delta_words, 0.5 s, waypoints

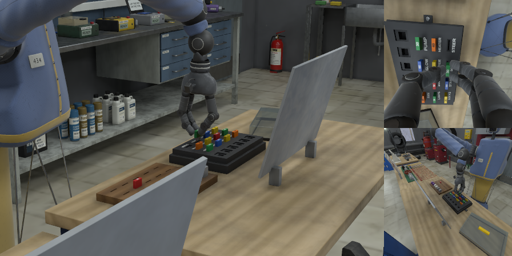R 22 535 1882, -3 100 1, -86 -3 50, 5, tips 0 -14 176, 15 13 178, -15 13 178. Base. Camera 624, 0 27 96, 100 -1 0

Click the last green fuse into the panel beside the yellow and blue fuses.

R left 1 down 9 away 1 tipright 1 close 5t500506498i500495498m500496498 B500500500
